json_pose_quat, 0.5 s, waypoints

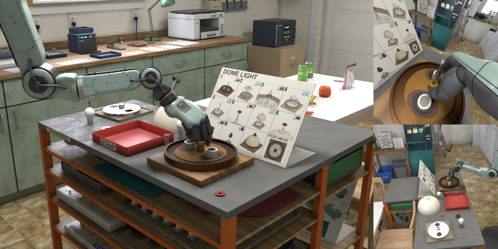R 650 -159 92, 30 18 -94, 50 -86 0, 23, tips 20 27 148, 20 85 150, 8 53 89, -13 48 79. Base. Camera 147 -1456 606, 32 90 -31, 94 -33 -1
{"arm": {"position": [0.650, -0.159, 0.092], "rotation": [0.046, -0.950, -0.256, -0.170], "gripper": 0.023, "thumb": [0.020, 0.027, 0.148], "index": [0.020, 0.085, 0.150], "middle": [0.008, 0.053, 0.089], "ring": [-0.013, 0.048, 0.079]}, "base": [0.000, 0.000, 0.000]}

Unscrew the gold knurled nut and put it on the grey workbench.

{"arm": {"position": [0.649, -0.158, 0.091], "rotation": [-0.004, -0.985, 0.019, -0.173], "thumb": [0.020, 0.026, 0.148], "index": [0.020, 0.086, 0.150], "ring": [-0.013, 0.048, 0.080]}}
